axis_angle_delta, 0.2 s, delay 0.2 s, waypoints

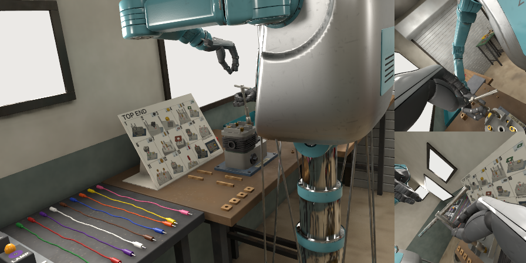R 326 -156 258, -52 86 0, 84 51 -18, 4, tips 15 38 124, 21 56 125, 4 57 125. L 334 -95 382, -9 -33 -94, 25 90 -34, 5, tips 15 -37 124, 24 -56 126, 6 -57 125. Base. Camera -313 937 498, 61 -75 -26, -79 -60 -10

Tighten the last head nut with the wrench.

right position: -0.6 -0.2 0.1; rotation: 0.40 -0.92 0.00 4.5; gripper: 0.0; thumb: 0.4 1.6 -0.6; index: -0.1 -1.1 -0.5; middle: 0.0 -0.5 -0.2
left position: 0.0 0.0 0.0; gripper: 0.5; thumb: 0.1 0.0 0.0; index: 0.0 0.0 0.0; middle: 0.0 -0.1 0.0
base: 0.0 -0.1 0.0
